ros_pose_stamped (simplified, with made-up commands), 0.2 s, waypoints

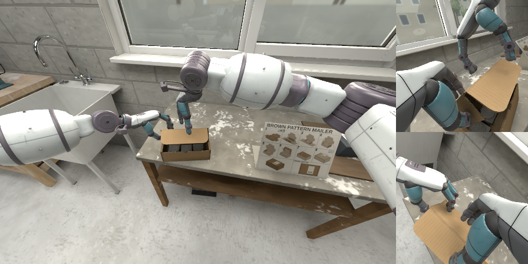R 693 16 973, -26 -1 -97, 94 23 -25, 85, tips 21 5 153, 30 111 155, 6 111 154. L 727 117 904, 5 -50 -87, -74 57 -37, 45, tips 22 -26 153, 29 -91 155, 6 -91 154. Base. Head -4 43. Camera 229 -5 1361, 73 -5 -68, -7 -100 0
right_pose: {position: {x: 0.6932, y: 0.0160, z: 0.9732}, orientation: {x: -0.613, y: -0.779, z: 0.085, w: 0.099}}
right_gripper: {position: 0.0851}
right_thumb: {thumb_x: 0.0209, thumb_y: 0.0053, thumb_z: 0.1533}
right_index: {index_x: 0.0297, index_y: 0.1108, index_z: 0.1549}
right_middle: {middle_x: 0.0057, middle_y: 0.1108, middle_z: 0.1544}
left_pose: {position: {x: 0.7274, y: 0.1174, z: 0.9037}, orientation: {x: 0.395, y: -0.881, z: 0.246, w: 0.084}}
left_gripper: {position: 0.0449}
left_thumb: {thumb_x: 0.0217, thumb_y: -0.0258, thumb_z: 0.1530}
left_index: {index_x: 0.0294, index_y: -0.0912, index_z: 0.1547}
left_middle: {middle_x: 0.0060, middle_y: -0.0909, middle_z: 0.1543}
base: {forward: 0.0000, left: 0.0000, turn_left: 0.000}
head: {pan: -0.070, tilt: 0.752}

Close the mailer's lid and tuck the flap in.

right_pose: {position: {x: 0.6922, y: 0.0313, z: 0.9499}, orientation: {x: -0.626, y: -0.766, z: 0.115, w: 0.094}}
right_gripper: {position: 0.0847}
right_index: {index_x: 0.0297, index_y: 0.1110, index_z: 0.1549}
right_middle: {middle_x: 0.0057, middle_y: 0.1110, middle_z: 0.1545}
left_pose: {position: {x: 0.7294, y: 0.1185, z: 0.9035}, orientation: {x: 0.392, y: -0.883, z: 0.243, w: 0.084}}
left_gripper: {position: 0.0421}
left_thumb: {thumb_x: 0.0223, thumb_y: -0.0272, thumb_z: 0.1526}
left_index: {index_x: 0.0296, index_y: -0.0880, index_z: 0.1541}
left_middle: {middle_x: 0.0060, middle_y: -0.0905, middle_z: 0.1542}
base: {forward: 0.0000, left: 0.0001, turn_left: 0.000}
